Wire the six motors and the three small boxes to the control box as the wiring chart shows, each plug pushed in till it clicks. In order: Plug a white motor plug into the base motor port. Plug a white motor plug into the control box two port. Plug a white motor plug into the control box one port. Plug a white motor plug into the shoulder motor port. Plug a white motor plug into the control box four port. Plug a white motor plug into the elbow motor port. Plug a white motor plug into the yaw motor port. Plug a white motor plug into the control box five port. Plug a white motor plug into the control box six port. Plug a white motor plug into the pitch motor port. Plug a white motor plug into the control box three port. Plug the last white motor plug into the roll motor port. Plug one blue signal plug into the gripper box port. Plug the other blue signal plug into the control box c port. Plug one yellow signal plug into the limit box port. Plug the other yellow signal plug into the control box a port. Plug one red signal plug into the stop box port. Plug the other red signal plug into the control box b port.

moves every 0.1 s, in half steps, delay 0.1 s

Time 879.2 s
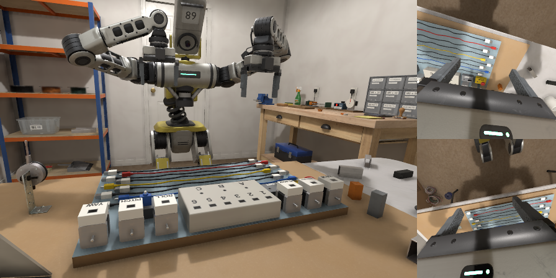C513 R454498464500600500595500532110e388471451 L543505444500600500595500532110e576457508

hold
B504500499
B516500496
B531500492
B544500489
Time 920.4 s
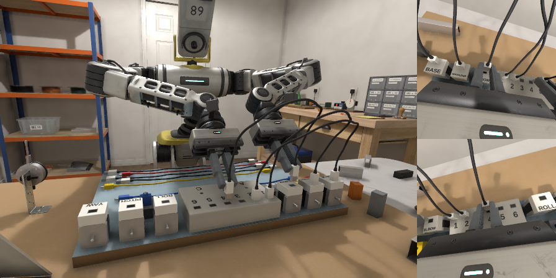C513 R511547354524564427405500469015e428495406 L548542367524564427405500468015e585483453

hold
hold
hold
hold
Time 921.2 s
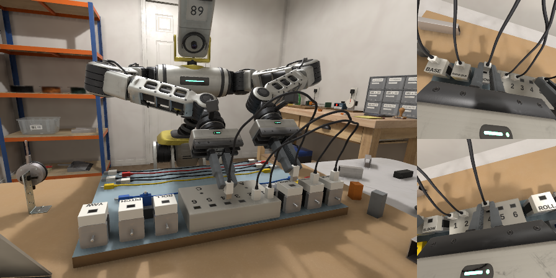C513 R511547354524564427405500469015e428495406 L548542367524564427405500468015e585483453

R499512502 L497510501
R500510500501500498500 L499510502
R500510500 L500512500
R500512500 L500512500
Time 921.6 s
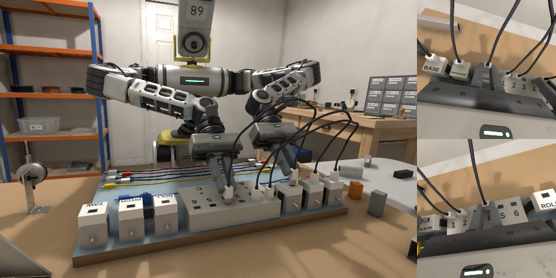C513 R511549355524564428405501469015e428497406 L548544367524565428405501468015e585484453

R500512500502500501500 L500512500502500501500
R500514500 L500514500
R500518500 L500516500
R500522500504502502500 L500520500504500502500
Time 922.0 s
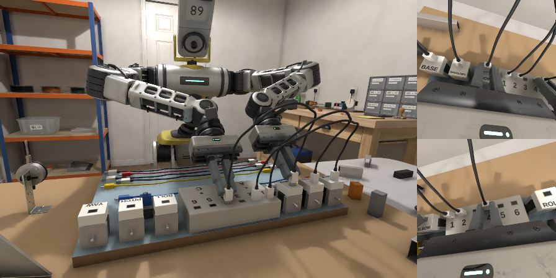C513 R511551355524565428405501469015e429498406 L548546367524565428405500468015e585485452

R500522500 L500520500
R501526498504500502500 L500524500
R501530498 L500526500
R501532498 L500530500506500501500
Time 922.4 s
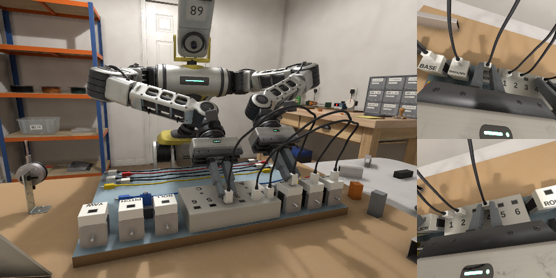C513 R511553355524564427405500469015e429499406 L548547367525564427405500468015e584487452

hold
L500522500
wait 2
R500512500504500500500 L500510500504500502500
R500500500503500499510 L500500500502500501510
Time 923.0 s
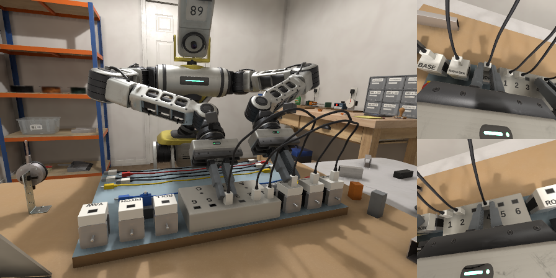C513 R511553355524564427405500469015e429500406 L548548367525564428405500468015e584487452

R500498500500500500507 L500498500502500501507
hold
L500496500500500500500
R499498502 L499496502
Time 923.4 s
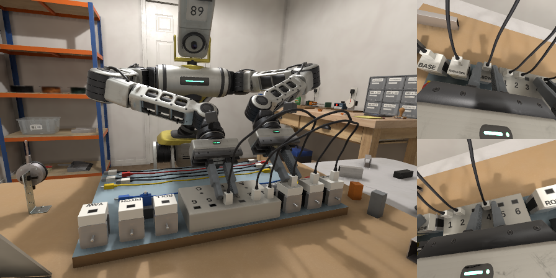C513 R511552355524564427405500469022e429499406 L548547367525565428405500468022e585487452

R495490513 L495490513
R490480529 L492482529501500498500e505482507
R480472544503496504500e474474498 L490474546506504496500e512470515
R468470553506492510500 L490472560512508495500e518468523
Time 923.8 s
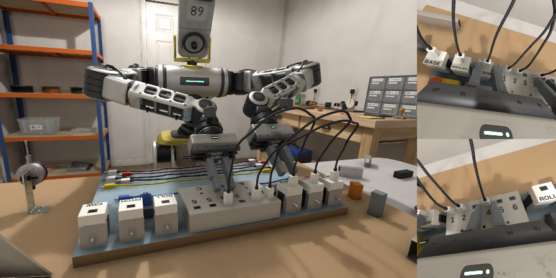C513 R509549359524564427405500469022e427498406 L546544372525565428405501468022e585485453

R457478550511486519500 L493480562518514491500e520468526
R452490541514480525500 L500492556524520488500
R451498533515478528500 L506500550527522487500
R452500532514478530500 L506502546527522487500
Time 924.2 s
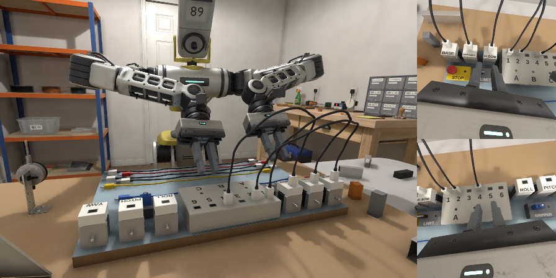C513 R499545370521574437411488455022e416489407 L546541386521575437402514483022e590477460

R454500528515478528500 L507502544530520486500
R455500526515478528503 L507504544530520486503
R456500525515478528500 L506504541527522487500
R457500523515480528500 L509504540527522487500
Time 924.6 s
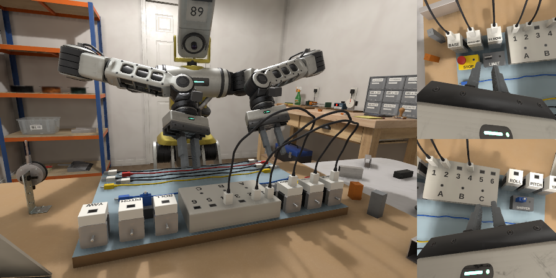C513 R490545375515583447423477441025e411485408 L547541394520584449403524501025e591474462

R455500522515480528500 L509504539528522485500
R457500523515478528500 L508504538528522485500e496482503
R457500523515478528500 L508502538529520488500e495482502
R457502523515480528500 L509502539527520487500
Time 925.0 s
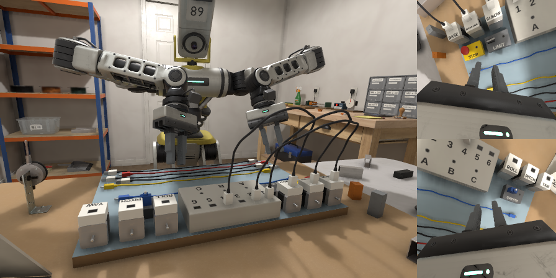C513 R479545381503591459442469425025e407480410 L549542404522591466409532526025e591470464

R458500521513480527500 L509504539527522487500
R456498520513478527500 L510504537527522487500
R456500520515478528500e493482505 L510502537528520485500
R456500520515480528500 L510502537528520485500
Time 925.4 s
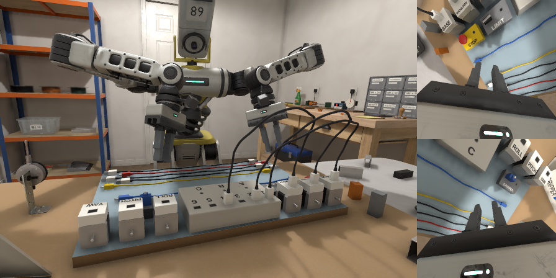C513 R470545385491594467459467415025e405478411 L551542411527594479417533544025e591469464

R458500521515480528500 L510502537527522487500
R458500521516478526500 L509504539529522488500
R456500520513478527500 L509504539528522485500
R456502520513478527500 L510504537528520485500
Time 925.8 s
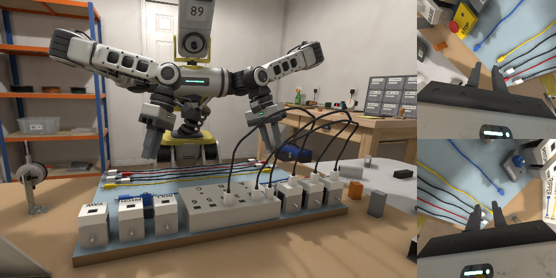C513 R461545389477594475481471406025e404476412 L553543420534594494429529564025e589467463

R457502518515478528500 L510504537527520487500
R457502518515480528500 L511506535527522487500
R460504517513480527500 L511508535527522487500
R460508516513478527500 L510512532527522487500
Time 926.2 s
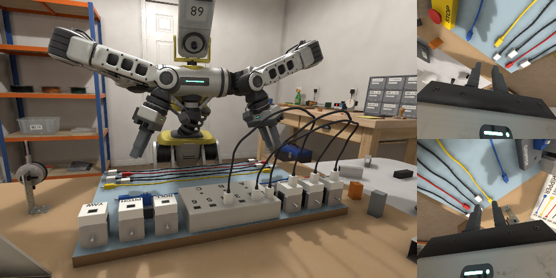C513 R450545394459589480505480402025e404475412 L555544429545589508446520582025e587467460

R466516514515478528500 L510518530528522485500
R471522512515480528500 L509524522528520485500
R483530507512480524500 L507530513524518488500
R493534501511482522500 L504534506521518490500e471518469
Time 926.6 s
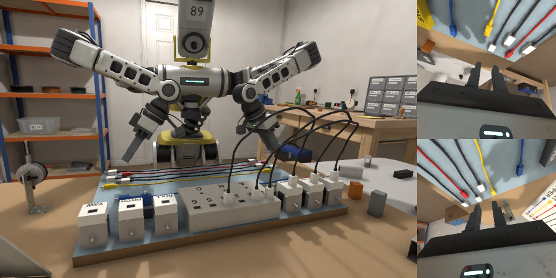C513 R444550396445581481524493403025e408477410 L557549434556581518461507592025e582470454

R498530499509486518500 L501530503517514493500
R498522499505492512500 L500520500512510495500
R499512502502496505500 L502510501
L500504500
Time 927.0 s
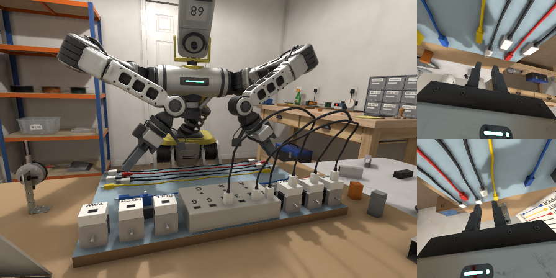C513 R443555396439577480531500405025e412479409 L557554434561577521468499595025e578473450

L500502500500500500500
hold
hold
R501510498 L500510500
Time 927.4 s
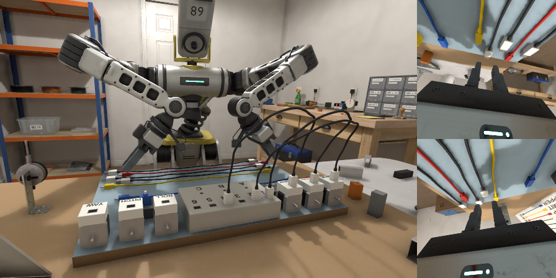C513 R443555396439577480531500405025e413480409 L557554434561577521469499595025e578473450

R501522498501500498500 L501522498
R500528500 L501530498
R500528500 L500532500498500499500
R500526500 L500530500
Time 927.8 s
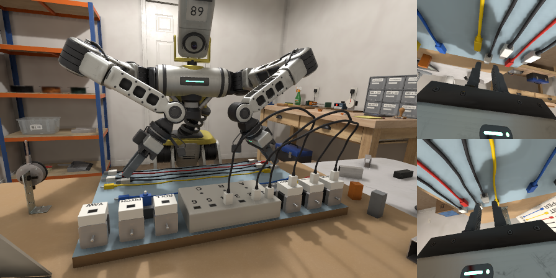C513 R443559396439577480531500405025e413482408 L558559434561577521468499595025e578476449

R500522500 L498524499
R500514500 L500514500
hold
hold
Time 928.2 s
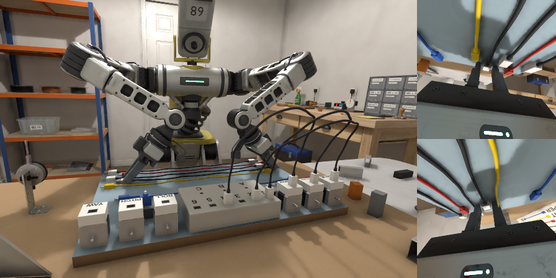C513 R443564396439577480531500405025e414485408 L558564434561577520469500595025e577479447

R500498500500500500475 L500500500500500500475
hold
hold
hold
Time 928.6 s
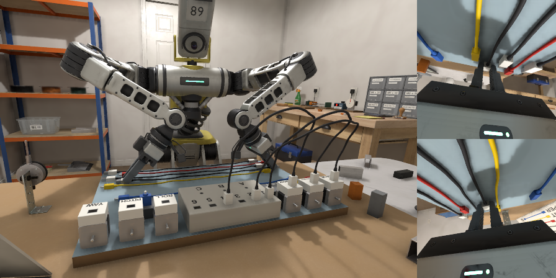C513 R443563396439577480531500405015e414484408 L558564434561577520469500595015e577479447

L500498500
R502490501499502497500 L498488499496496503500
R502478501496506494500e491480504 L496476498491492504500
R504464502493510487500 L494460499486488506500
R506456501491512482500 L490452497482486509500
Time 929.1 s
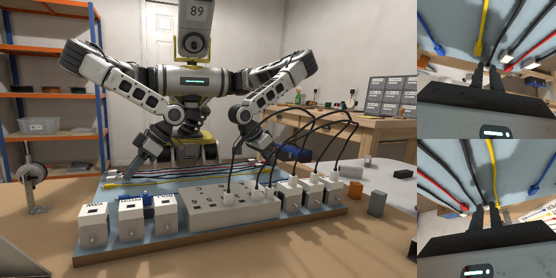C513 R444560396441579481528497404015e413482408 L557560433559579519465504593015e578477449

R505456496490516479500 L489454487478482511500
R505462487489520478500 L485462477476480512500
R504472479488520476500 L481472468475480514500
R501478476488520476500 L480480465475480514500
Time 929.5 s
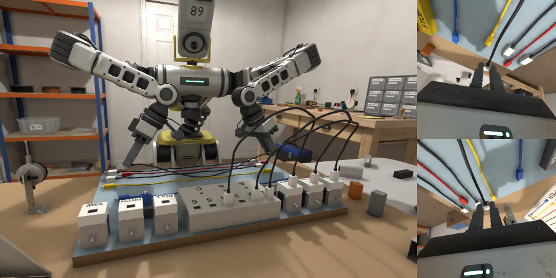C513 R445551394454587481512484402015e403477412 L553550429548587511450517585015e583470455

R502482474488518476500 L479484462473478513500
R501486471488518476500 L479486462473480513500e501488507
R502488470488520476500 L479488462473480513500
R502488470488520476500 L479488462473480513500
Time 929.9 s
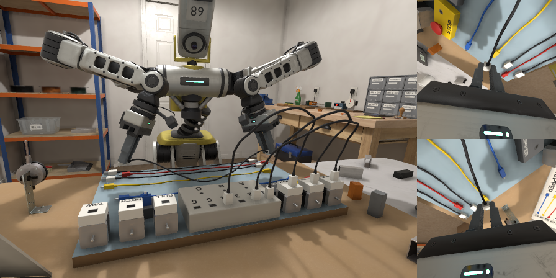C513 R445548389466592479496476403015e397477414 L550547422539592501437526573015e584469457

R501488471486520475500 L480488460475480514500
R501490471486520475500 L480490460475480514500
R501492471488518476500 L480492460473480513500
R502490470487518478500 L480490460473480513500
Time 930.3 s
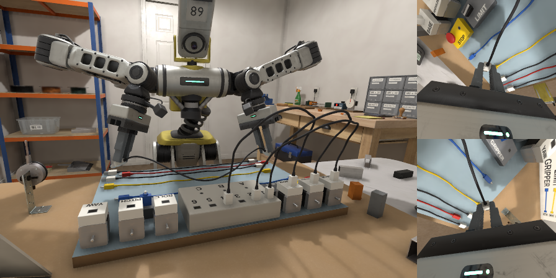C513 R446545382481594474476469408015e390478418 L545545413531594488423532556015e585468457

R502490470487520478500 L482490461475480514500
R502492470488520476500 L482490461473480513500
R500492469488518476500 L480490460473480513500
R499490470488518476500 L478490460473480513500
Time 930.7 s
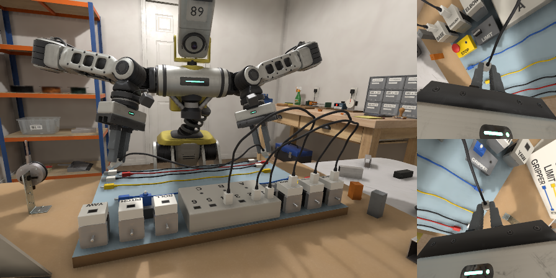C513 R446543375493594467457467416015e385480421 L541542404524593473413533536015e585469457

R499490470488520476500 L481490459475480514500
R500490469488520476500 L481490459475480514500
R501490467486518475500e481504515 L476490459473480513500
R500490469486518475500 L474490458473480513500
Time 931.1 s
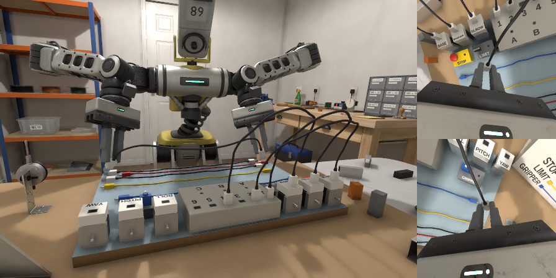C513 R446541368505591458439470426015e380482424 L537540395520589459406529515015e584470455

R500490469488520476500 L474490455473480513500e480502483
R501490467488520476500 L472492454473478513500
R499490466488520476500 L468492452473478513500
R499490466488520476500 L464492448473480513500
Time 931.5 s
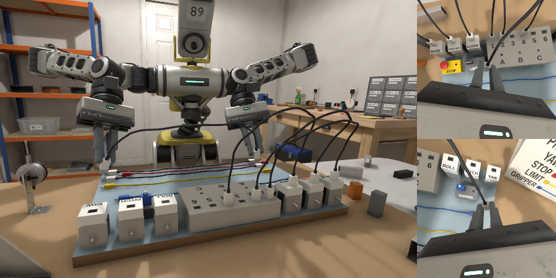C513 R447539361515584448424476439015e377484426 L530538385520581444402521494015e579471451

R502490465488518476500 L453496442475480514500
R503490463486518475500 L443500439476482512500
R502490461486520475500 L432508440479484510500e425524457
R505494460488520476500 L425514441482488509500e415526459
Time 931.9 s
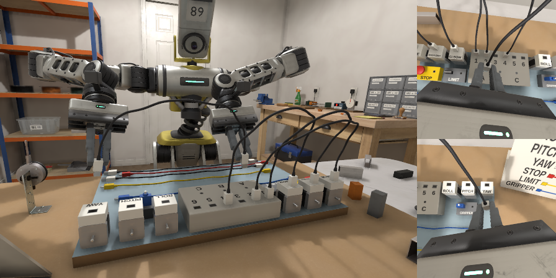C513 R447537353521576438413487453015e376486427 L520538372522571433403509477015e569476444

R513500457487518478500 L425518444486490506500
R517508453489516478500 L435520447488492505500
R520516452492512485500e526512475 L456522450491494504500
R517522453496508491500e532510472 L475524453
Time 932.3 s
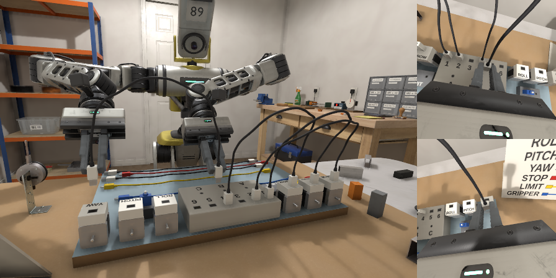C513 R450538343525566429406499466015e378490425 L505542360524565428405501469015e551483436

R515522463497504496500e527508478 L493524461497500501500
R509520473 L505522469
R506508485 L506512483
hold
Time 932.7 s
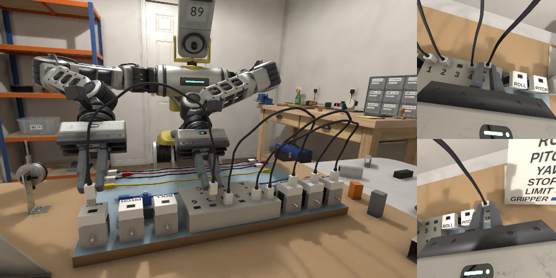C513 R453542336524565428405501469015e384491420 L503547352524564427405500468015e544489434

hold
hold
hold
hold
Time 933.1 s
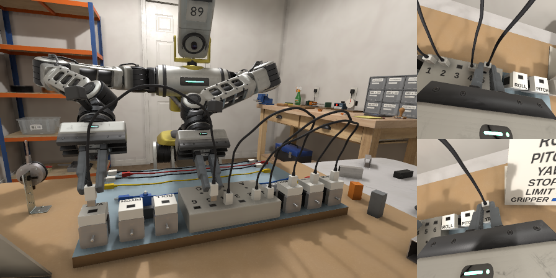C513 R453542336524565428405501468015e385491420 L503547351524564427405500468015e544489434

hold
hold
hold
hold
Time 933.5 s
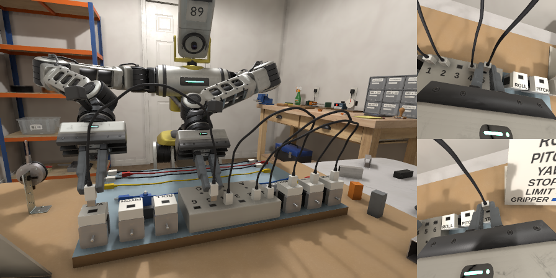C513 R453542336524565428405500468015e385491420 L504547352524564427405500468015e544489434

hold
R500502500 L500502500
R499506502 L500506500
R501508503 L499510502
R502510501 L499512502
R502512501 L499512502
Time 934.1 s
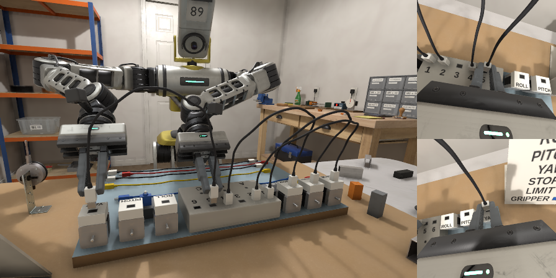C513 R453543336524565428405501469015e384492420 L503548352524564427405500468015e544490434

R500512500 L500510500
R500510500 L500510500500498500500
R500512500 L500512500
R500516500502500501500 L500516500502500501500
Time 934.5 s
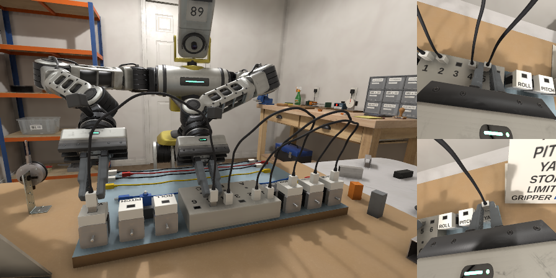C513 R453545336524564427405500469015e385493420 L503550352525564427405500468015e543491434

R500518500504500502500 L500518500
R500522500 L500520500
R500522500 L500522500504500500500
R500526500 L501526498
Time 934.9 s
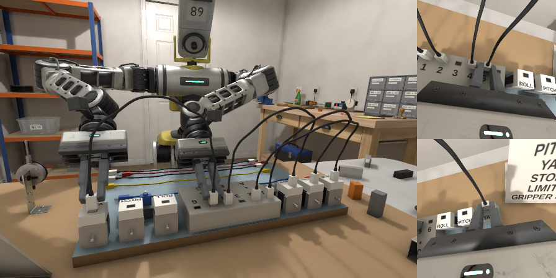C513 R453546336524564427405500469015e385494419 L503551352525564427405500468015e543492434

R500530500506500501500 L500528500
R500532500 L500528500
R500528500 L500524500
hold
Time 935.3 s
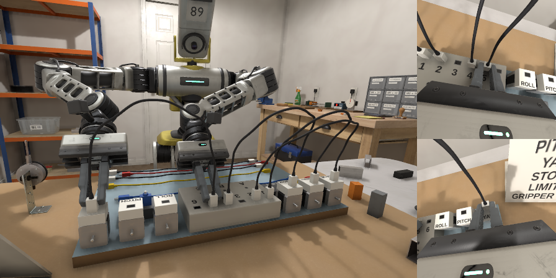C513 R453548336524564427405500469015e385495419 L503553352525563427405500468015e543493434

hold
R500510500504500502500 L500512500504500502500
R500498500500500500510 L502500501500500500510
R500496500500500500507 L502496501501500498507
hold
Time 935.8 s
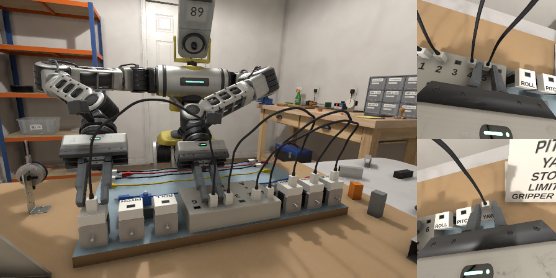C513 R453548336524564427405500469025e385495420 L504553352525563427405500468023e543493434

hold
R498498504 L499498502
R495490513 L495492513
R490482529e479486514 L493482528
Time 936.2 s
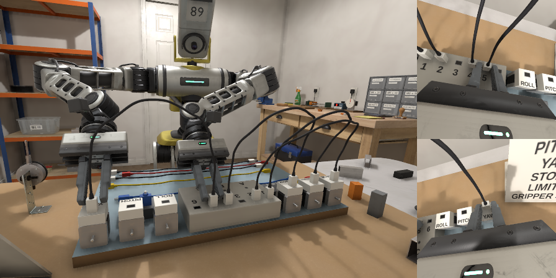C513 R453547337524564427405500469022e385494420 L503552352525564427405501468022e543492434

R485474546503496504500 L493474548505504498500
R482472561506492510500 L498470564511508497500
R484480562511486519500 L511478571518514491500e542458510
R487494556514480525500 L524488571525518486500e545458514
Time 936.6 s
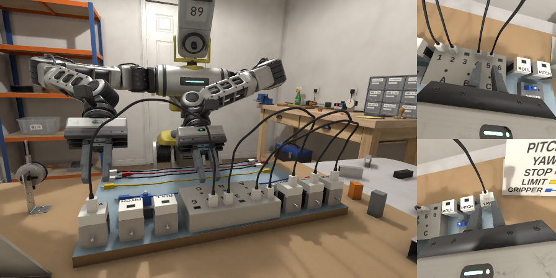C513 R449541349523569431407494463022e377490426 L503546366523568430404506474022e551484435

R488502550515478528500 L532496566528520485500e545464517
R490502546515478528500 L532498561530522486500
R489502544515478528500 L531500558530522486500
R488504541515478528503 L532500557530522486503
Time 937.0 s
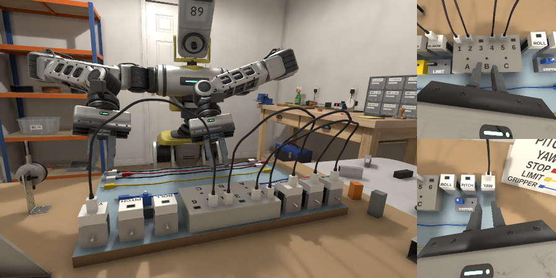C513 R447541358519579441416482449022e375487428 L509545378521578441402518490022e558479438

R489504539515478528500 L531500554528520485500
R490504537513478527500 L532500552528520485500
R490504537514480525500 L532500552530522486500
R490504537515480528500e511484492 L533500550530522486500
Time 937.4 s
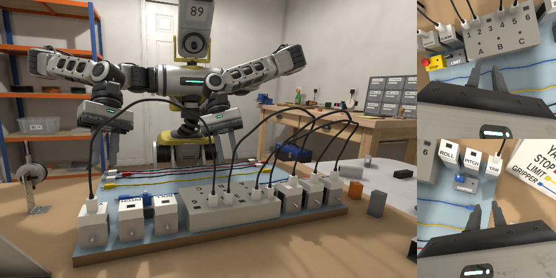C513 R444542367511587452431472433025e375485428 L515545390521587455405529511025e566474442

R490504537515478528500e514480491 L531500550527520487500
R489504535515478528500 L531502550527520487500
R489504535515478528500 L533500550528522485500
R488502537515480528500 L533500550530522486500
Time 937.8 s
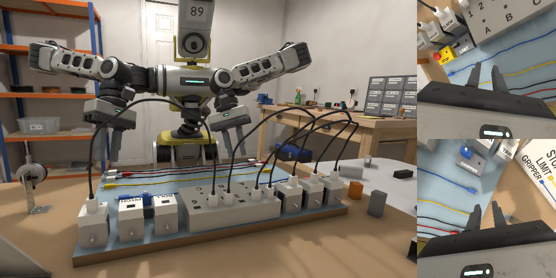C513 R441542375498593463450467420025e378481427 L522545401524592470412533533025e571472446

R488502537513480527500 L533500550530520486500
R489502535513478527500 L533498550528520485500
R489504535515478528500 L533498550528520485500
R487504534515480528500 L533500549527520487500
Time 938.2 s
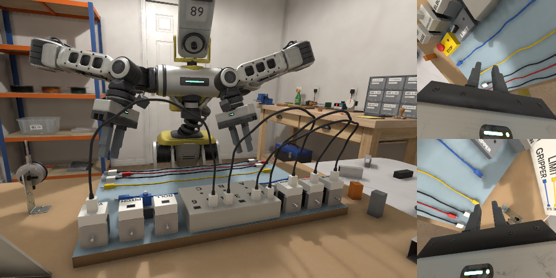C513 R439543383484594471471467410025e381479424 L529544413530594486423533554025e575470448

R487504534516480526500 L533502549527522487500
R489504535516478526500 L533502549528522485500e505492507
R488506532513478527500 L531500550528520485500e500490504
R488506532513480527500 L532502548528520485500
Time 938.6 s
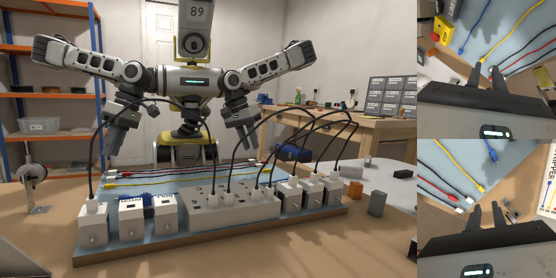C513 R436544391467592478495475403025e386477421 L537545425540592502438526574025e577469451

R488508532515480528500 L533504546529522488500
R489512530515478528500 L532508543529522488500
R489518526513478527500 L526514538528520485500
R490524520513480527500e538498479 L520522531526520484500
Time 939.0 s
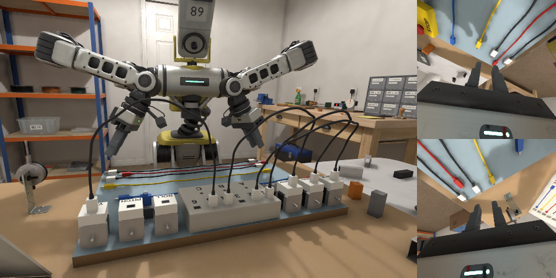C513 R433546397453586480513485402025e390476418 L543546433549586512451515586025e578469451

R495532511514480525500 L513530518525520486500
R496534503511482522500 L506536505523518490500
R496530498510486516500 L502530501517514493500
R498520499505492512500 L502520501510508494500
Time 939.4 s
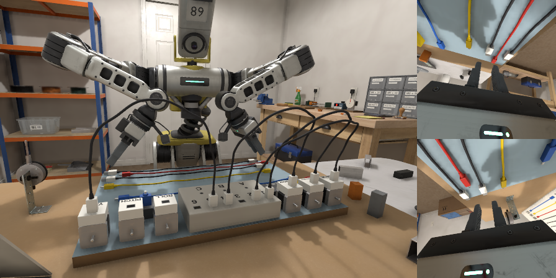C513 R432553399440578480530499404025e400478413 L546553437559578520466502594025e573475446

R502510501502496505500 L500510500505504496500
R500504500
hold
hold
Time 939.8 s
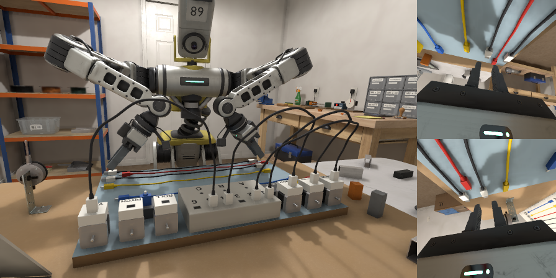C513 R432555399439576480531500405025e401479412 L546554437561576521468500595025e572476445

R500510500 L500512500
R500522500 L500524500501500503500
R500530500 L500530500
R500530500 L501530498
